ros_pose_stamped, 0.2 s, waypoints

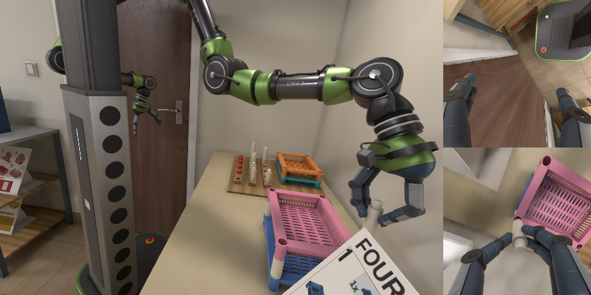R 47 -821 227, 1 1 -100, 46 89 1, 12, tips 0 -14 144, 12 15 146, -12 15 146. L 207 206 165, 29 -3 -96, -95 9 -29, 126, tips 0 75 145, 12 -74 147, -12 -74 147. Base. Camera -393 -795 437, 75 59 -31, 64 -76 8
right_pose: {position: {x: 0.0465, y: -0.8215, z: 0.2274}, orientation: {x: 0.238, y: 0.971, z: 0.005, w: 0.002}}
right_gripper: {position: 0.0118}
right_thumb: {thumb_x: 0.0000, thumb_y: -0.0136, thumb_z: 0.1443}
right_index: {index_x: 0.0115, index_y: 0.0152, index_z: 0.1459}
right_middle: {middle_x: -0.0115, middle_y: 0.0153, middle_z: 0.1464}
left_pose: {position: {x: 0.2066, y: 0.2060, z: 0.1645}, orientation: {x: -0.664, y: 0.733, z: -0.110, w: 0.099}}
left_gripper: {position: 0.1261}
left_thumb: {thumb_x: 0.0000, thumb_y: 0.0752, thumb_z: 0.1454}
left_index: {index_x: 0.0115, index_y: -0.0741, index_z: 0.1465}
left_middle: {middle_x: -0.0115, middle_y: -0.0741, middle_z: 0.1465}
base: {forward: 0.0000, left: 0.0000, turn_left: 0.000}

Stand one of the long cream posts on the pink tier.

right_pose: {position: {x: 0.0457, y: -0.8227, z: 0.2224}, orientation: {x: 0.239, y: 0.971, z: 0.001, w: 0.001}}
right_gripper: {position: 0.0002}
right_thumb: {thumb_x: 0.0000, thumb_y: 0.0035, thumb_z: 0.1362}
right_index: {index_x: 0.0115, index_y: 0.0001, index_z: 0.1397}
right_middle: {middle_x: -0.0115, middle_y: -0.0026, middle_z: 0.1385}
left_pose: {position: {x: 0.2068, y: 0.2064, z: 0.1644}, orientation: {x: -0.664, y: 0.733, z: -0.110, w: 0.098}}
